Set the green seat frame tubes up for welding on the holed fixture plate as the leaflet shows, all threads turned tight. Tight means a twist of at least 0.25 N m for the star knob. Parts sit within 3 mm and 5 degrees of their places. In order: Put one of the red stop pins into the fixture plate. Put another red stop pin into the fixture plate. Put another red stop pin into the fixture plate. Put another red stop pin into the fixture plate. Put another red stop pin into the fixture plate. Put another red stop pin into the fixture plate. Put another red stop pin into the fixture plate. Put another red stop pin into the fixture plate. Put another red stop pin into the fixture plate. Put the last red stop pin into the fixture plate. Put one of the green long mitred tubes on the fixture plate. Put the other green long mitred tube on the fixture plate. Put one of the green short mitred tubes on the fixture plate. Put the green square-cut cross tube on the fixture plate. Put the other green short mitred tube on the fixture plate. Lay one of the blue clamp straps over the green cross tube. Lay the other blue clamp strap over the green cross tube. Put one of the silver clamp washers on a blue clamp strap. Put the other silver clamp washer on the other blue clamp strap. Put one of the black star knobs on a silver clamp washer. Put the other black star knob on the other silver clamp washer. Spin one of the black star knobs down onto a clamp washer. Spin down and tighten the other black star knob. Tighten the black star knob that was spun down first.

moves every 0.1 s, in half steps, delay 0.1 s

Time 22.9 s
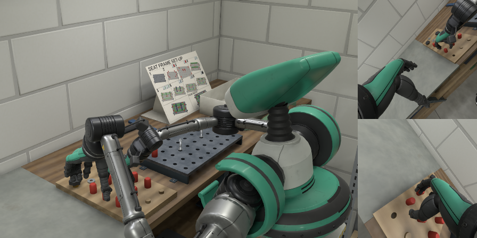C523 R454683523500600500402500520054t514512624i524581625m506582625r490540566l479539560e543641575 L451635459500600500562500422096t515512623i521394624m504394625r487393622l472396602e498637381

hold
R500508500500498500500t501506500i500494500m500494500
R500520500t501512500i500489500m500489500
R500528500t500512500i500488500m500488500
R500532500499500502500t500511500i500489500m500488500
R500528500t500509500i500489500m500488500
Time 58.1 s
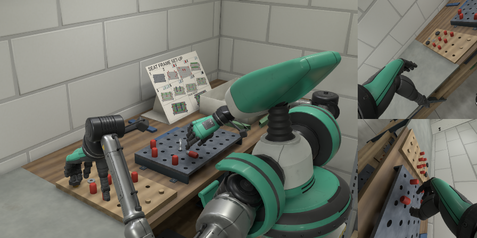C523 R516678594461582541423496436028t515517624i515576625m506543575r490540566l479539560e635636598 L451635459500600500562500422096t515512623i521394624m504394625r487393622l472396602e498637381

R504502500513470505500
R503500499511476505500
R503502499507484504500
R503502499504492500500
R500500500
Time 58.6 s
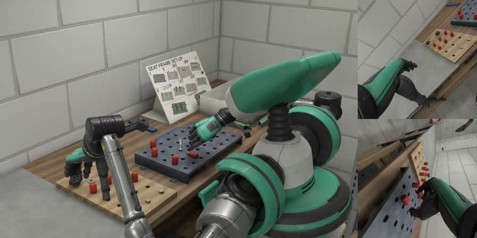C523 R516678594449576540438500421028t515517624i515576625m506543575r490540566l479539560e637636596 L451635459500600500562500422096t515512623i521394624m504394625r487393622l472396602e498637381

hold
hold
hold
R502508501498498499500
R504516502
R504526502
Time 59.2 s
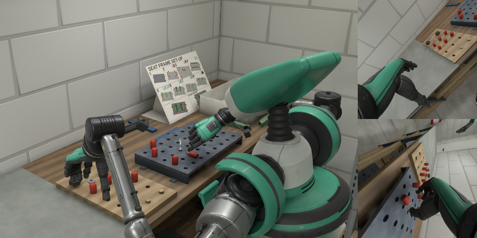C523 R516679594449577539439500421028t515517624i515576625m506543575r490540566l479539560e637636597 L451635459500600500562500422096t515512623i521394624m504394625r487393622l472396602e498637381

R504530502
R502530501
R500526500
R500516500
R501508498
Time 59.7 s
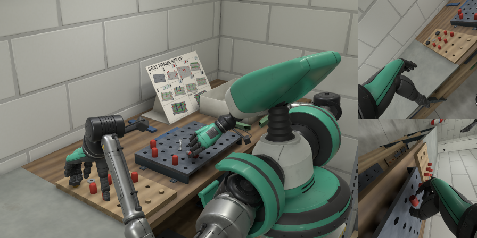C523 R517686595449577539439500420028t515517624i515576625m506543575r490540566l479539560e637637597 L451635459500600500562500422096t515512623i521394624m504394625r487393622l472396602e498637381

hold
hold
hold
R499498502t500506500i500495500
R499498502500502500500t500511500i500489500
Rt500512500i500489500
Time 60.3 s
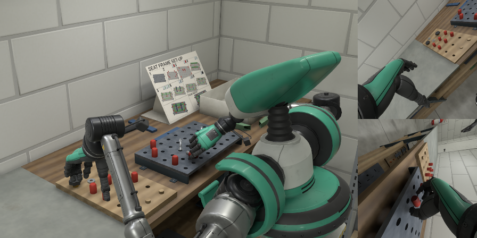C523 R517687595449577539439500420024t515519624i515574625m506543575r490540566l479539560e637637597 L451635459500600500562500422096t515512623i521394624m504394625r487393622l472396602e498637381

Rt500510500i500489500
Rt500502499i500497499m500500499
Rt501510497i502489497m500500497r500500498l500500498
Rt502520493i503480492r500500497
R500498500t503527490i504475490m500500497l500500497
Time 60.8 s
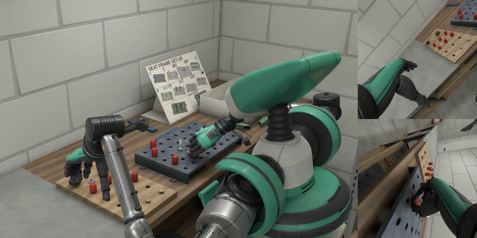C523 R517687595449577539439500421009t515529623i516563625m506544573r490540565l479539559e637637597 L451635459500600500562500422096t515512623i521394624m504394625r487393622l472396602e498637381

R500486500m500500497r500500497
R500472500t503527490i505475490m500500497r500500497l501500498
R501450498t502526490m500500497r500500497l501501498
R501432498498500499500m500500497r500500497l501501498
R500426496495502497500i505474489m500500497r500500497l500500498
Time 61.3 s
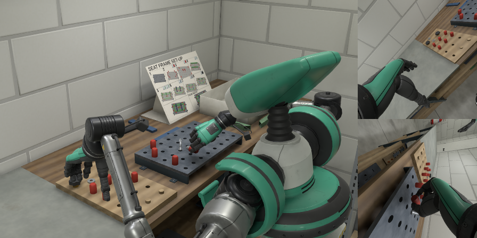C523 R517679595450577539439500421008t516531623i515563625m506544569r490540561l479540555e638636596 L451635459500600500562500422096t515512623i521394624m504394625r487393622l472396602e498637381

R498430495492508494500m500500497l500500498
R497452496484514487500m500500497r500501497l500500498
R497474496478518482500e472494515
R495486497476518481500m500501498l500501498e470492514
R495488497476520481500
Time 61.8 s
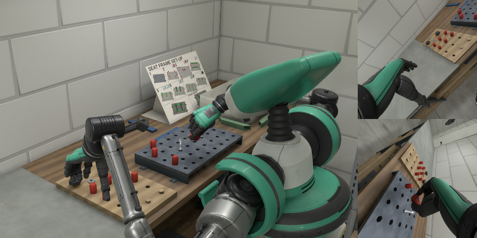C523 R517667593462587532430496428008t515531623i515563625m507544564r491541557l479540552e634634598 L451635459500600500562500422096t515512623i521394624m504394625r487393622l472396602e498637381

R496494498476520481500m500501499r499501499
R496494498476520481500
R496494495476520481500
R496496495476520481500r500502499l500501500
R496498495476518481500
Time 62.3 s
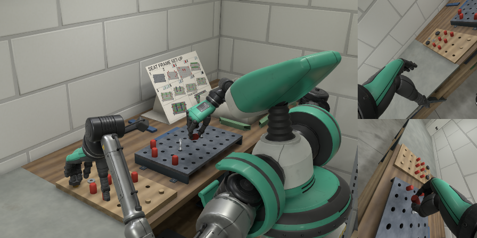C523 R516666592484597515417495444008t515531623i515563625m507545563r490542556l478541551e626634602 L451635459500600500562500422096t515512623i521394624m504394625r487393622l472396602e498637381

R497498496476518481500
R496498498476520481500
R496498498478520482500
R498500499486512488500e485492503
hold
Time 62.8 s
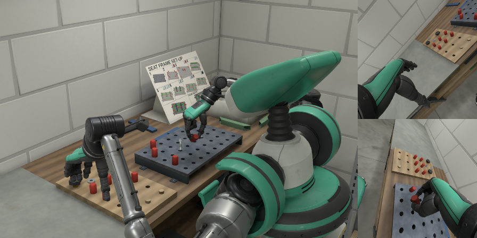C523 R516666591502600495408499460008t515531623i515563625m507545563r490543556l478542551e619634604 L451635459500600500562500422096t515512623i521394624m504394625r487393622l472396602e498637381

R500498500
hold
hold
hold
R501498498487508498500
R499498497474516493500
